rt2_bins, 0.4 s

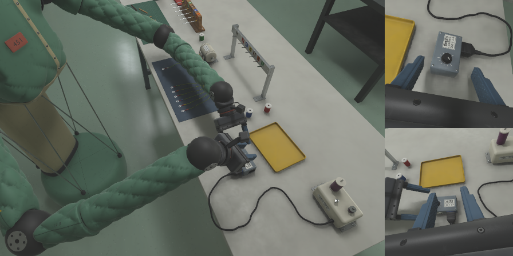R 973 -162 207, 57 56 -60, 70 -71 0, 39. L 945 -53 67, 48 -63 -61, -79 -61 0, 80. Camera 912 -617 907, -15 57 -81, 97 25 0

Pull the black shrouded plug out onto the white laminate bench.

0 128 129 128 128 128 128 164 144 114 96 128 128 128 70
